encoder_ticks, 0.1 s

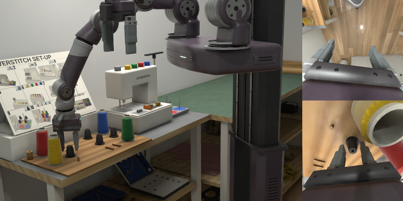R joints -4 74 33 45 -15 31 121, 505 -192 45, -3 -14 -99, 97 -23 0, 41. L joints -1 12 0 124 0 43 25, 374 182 432, 0 0 -100, -40 92 0, 94. Torso joints 944. Base. Camera 582 1254 537, -26 -94 -23, -96 27 -3
2007,2893,2422,2560,1872,2403,3421,41,2033,2185,2053,3462,2047,2540,2329,94,944,0,0,2048

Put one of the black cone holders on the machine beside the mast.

2008,2926,2410,2538,1872,2402,3420,41,2033,2185,2053,3462,2047,2540,2329,94,944,0,0,2048
